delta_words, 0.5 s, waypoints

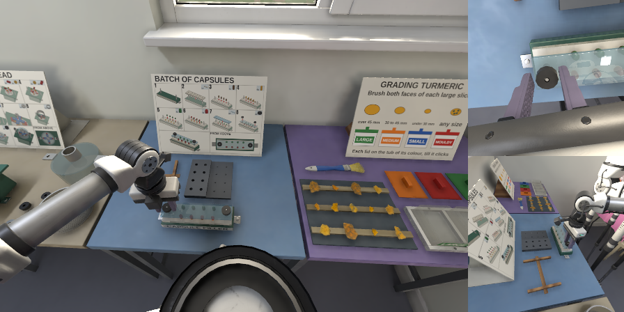R -200 532 259, 0 100 0, 100 0 7, 34. Base. Camera 605, 0 76 65, 100 0 0

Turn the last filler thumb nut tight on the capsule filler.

R right 1 up 1 away 1 ccw 42 B500500500
